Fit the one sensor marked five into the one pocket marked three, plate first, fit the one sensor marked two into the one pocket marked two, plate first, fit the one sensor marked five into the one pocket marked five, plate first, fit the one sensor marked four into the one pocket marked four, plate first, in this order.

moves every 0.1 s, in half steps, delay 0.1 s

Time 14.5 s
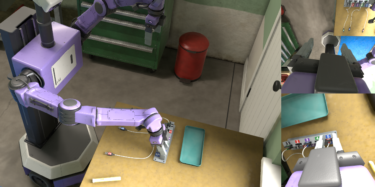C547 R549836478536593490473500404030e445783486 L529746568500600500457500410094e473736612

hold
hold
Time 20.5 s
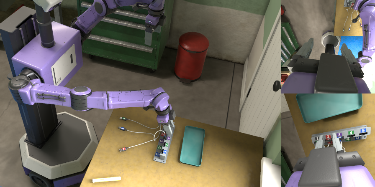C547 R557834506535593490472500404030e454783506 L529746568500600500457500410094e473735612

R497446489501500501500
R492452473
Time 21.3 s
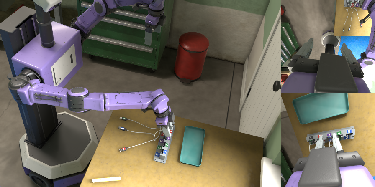C547 R554830497533594491473500404030e452781501 L529746568500600500457500410094e473735612

R500516497
hold
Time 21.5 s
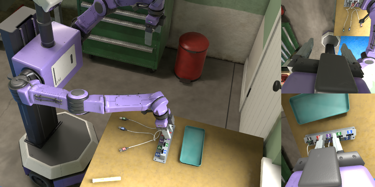C547 R554832497533594491473500404030e452782500 L529746568500600500457500410094e473735612

R500502500
hold
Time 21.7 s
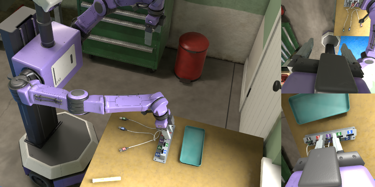C547 R554833497533594491473500404030e452783500 L529746568500600500457500410094e473735612

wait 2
R500502500
R499506501
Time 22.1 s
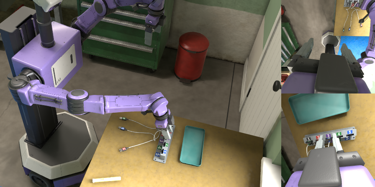C547 R554833497533594491473500404030e452783500 L529746568500600500457500410094e473735612

R499512501
R499516499
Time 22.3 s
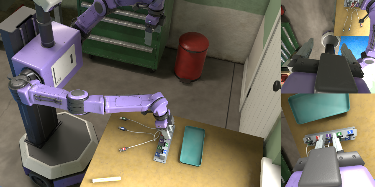C547 R554834497533594491473500404030e452783499 L529746568500600500457500410094e473735612

R499518499
R500516500
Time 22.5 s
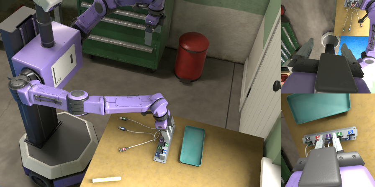C547 R554835497533594491473500404030e451783499 L529746568500600500457500410094e473735612

R500512500
hold
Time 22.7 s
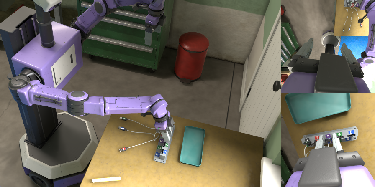C547 R554836497533594491473500404030e452784499 L529746568500600500457500410094e473735612

hold
hold
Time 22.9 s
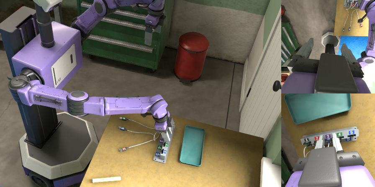C547 R554837497533594491473500404030e452784499 L529746568500600500457500410094e473735612

R499500501500500503470
hold
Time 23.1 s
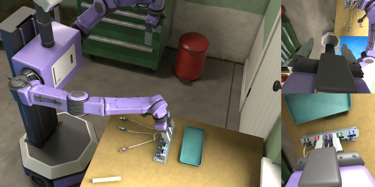C547 R554837497533594491473500404024e452784499 L529746568500600500457500410094e473735612

hold
R500500500500500500500
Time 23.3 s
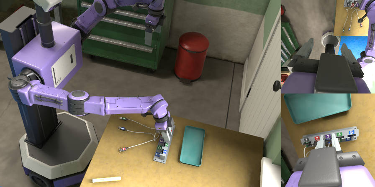C547 R554837497532594491473500404025e452784500 L529746568500600500457500410094e473735612

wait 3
R500498500
R500492500
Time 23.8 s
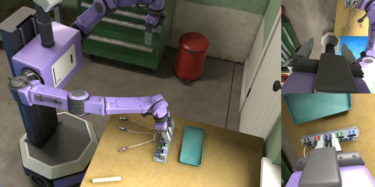C547 R554837497532594491473500404025e452784500 L529746568500600500457500410094e473735612

R500482500
R500472500
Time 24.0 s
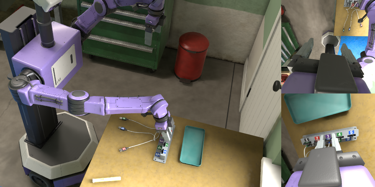C547 R554836497532594491473500404025e452784500 L529746568500600500457500410094e473735612

R499464501
R499458499
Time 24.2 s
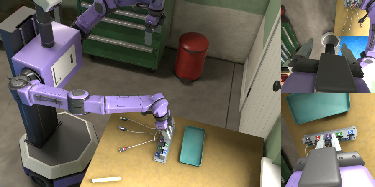C547 R554833497532594491473500404025e452783500 L529746568500600500457500410094e473735612

R498452490
R493452478
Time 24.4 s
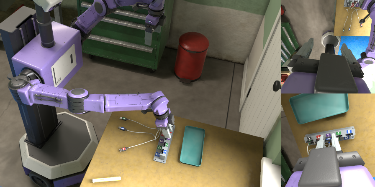C547 R554829497532594491473500404025e452781501 L529746568500600500457500410094e473735612

R486462453
R481476429
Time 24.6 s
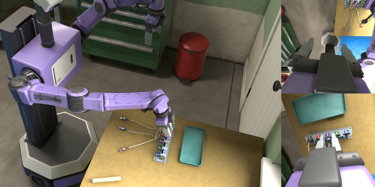C547 R553825494533594491473500404025e451779500 L529746568500600500457500410094e473735612

R475494415
R476508416e479508451
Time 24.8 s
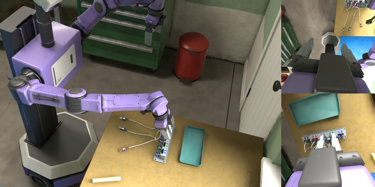C547 R551824487532594491473500404025e449779496 L529746568500600500457500410094e473735612

R481520437
R490526461
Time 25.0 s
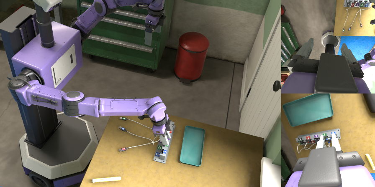C547 R549825480532594491473500404025e448780492 L529746568500600500457500410094e473735612

R495524482
R498514493
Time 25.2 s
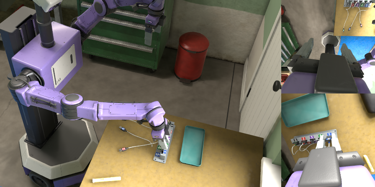C547 R549828478532594491473500404025e447781491 L529746568500600500457500410094e473735612

R499506499
hold
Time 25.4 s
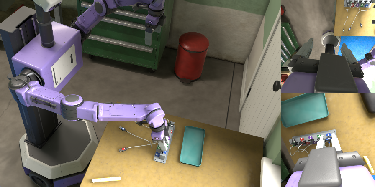C547 R548828478532594491473500404025e447781490 L529746568500600500457500410094e473735612

hold
R500500500
hold
